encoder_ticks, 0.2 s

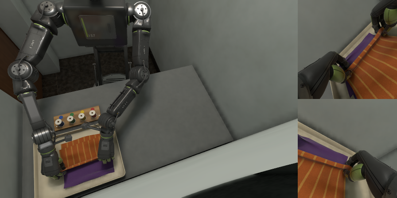R joints 75 24 -97 43 -110 27 -147, 734 -219 816, 16 9 -98, 99 4 17, 0, tips 16 41 123, 21 54 125, 4 55 125, -12 50 122, -27 52 109. L joints 59 -2 -55 46 18 -51 42, 688 -24 817, 14 -8 -99, -98 11 -15, 1, tips 17 -40 123, 21 -55 125, 4 -57 125, -13 -52 121, -27 -54 109. Torso joints 405. Base. Camera 808 120 1703, -44 13 -89, 12 99 9
2906,2318,943,2532,795,2350,375,0,16,41,123,21,54,125,4,55,125,-12,50,122,-27,52,109,2716,2022,1419,2572,2253,1473,2524,1,17,-40,123,21,-55,125,4,-57,125,-13,-52,121,-27,-54,109,405,0,0,2048

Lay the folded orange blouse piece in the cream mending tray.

2905,2316,943,2528,792,2346,377,0,16,46,121,21,49,123,4,54,124,-12,50,122,-27,52,109,2718,2023,1416,2567,2257,1480,2525,0,16,-45,120,21,-51,123,4,-55,124,-13,-52,121,-27,-55,109,405,0,0,2048
